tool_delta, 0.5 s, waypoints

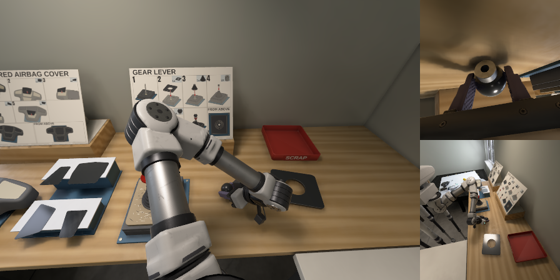R 64 555 384, -51 66 54, -73 0 -68, 46. Base. Camera 576, 0 63 77, 100 0 0

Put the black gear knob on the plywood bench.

R500500500500504500518 B500500500
